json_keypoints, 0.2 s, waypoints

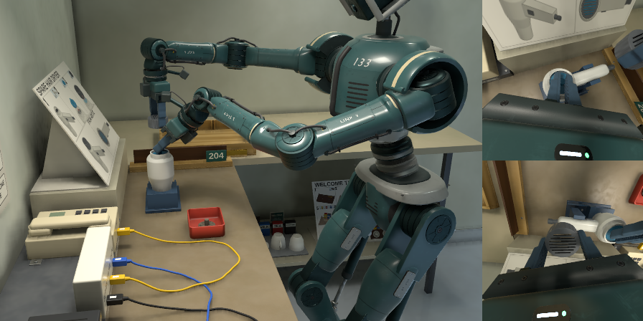R 557 -336 220, 1 0 -100, -17 99 0, 57. L 577 -207 177, 56 -46 -69, -64 -77 -1, 10. Base. Camera 784 1120 623, -30 -89 -34, -95 32 0
{"right": {"points": [555.9, -335.6, 340.3, 563.2, -374.2, 220.5, 550.1, -297.9, 220.1]}, "left": {"points": [509.9, -151.8, 260.4, 566.9, -218.4, 177.0, 586.4, -195.1, 177.3]}, "base": [0.0, 0.0, 0.000]}

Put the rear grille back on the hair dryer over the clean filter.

{"right": {"points": [556.0, -335.6, 340.2, 562.5, -369.5, 220.4, 551.0, -302.6, 220.1]}, "left": {"points": [510.0, -152.1, 259.6, 563.1, -223.0, 176.0, 590.3, -190.6, 176.5]}, "base": [-0.1, -0.1, 0.000]}
